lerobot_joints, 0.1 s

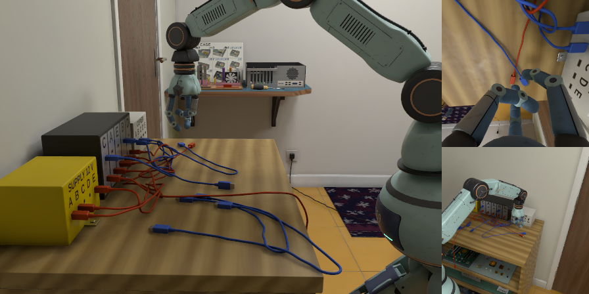R joints 25 36 69 5 64 9, 534 -254 897, 1 0 -100, 81 -59 1, 31, tips 0 28 102, 19 10 147, -18 10 146. Torso joints 185. Base. Camera 405 944 1160, 2 -96 -26, -100 -2 -1
{"j1.pos": 25.2, "j2.pos": 36.2, "j3.pos": 69.5, "j4.pos": 5.0, "j5.pos": 64.3, "j6.pos": 9.0, "grip.pos": 22, "thumb_x.pos": 0.0, "thumb_y.pos": 28.4, "thumb_z.pos": 102.5, "index_x.pos": 18.5, "index_y.pos": 10.2, "index_z.pos": 146.8, "middle_x.pos": -17.8, "middle_y.pos": 10.4, "middle_z.pos": 146.2, "t1.pos": 184.5, "forward.pos": 0.0, "left.pos": 0.0, "turn_left.pos": 0.0}

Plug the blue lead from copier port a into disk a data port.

{"j1.pos": 26.8, "j2.pos": 39.5, "j3.pos": 63.2, "j4.pos": 4.9, "j5.pos": 67.1, "j6.pos": 25.1, "grip.pos": 22, "thumb_x.pos": 0.0, "thumb_y.pos": 28.4, "thumb_z.pos": 102.0, "index_x.pos": 18.4, "index_y.pos": 10.2, "index_z.pos": 146.8, "middle_x.pos": -17.9, "middle_y.pos": 10.5, "middle_z.pos": 146.2, "t1.pos": 184.5, "forward.pos": -0.1, "left.pos": 0.0, "turn_left.pos": 0.0}
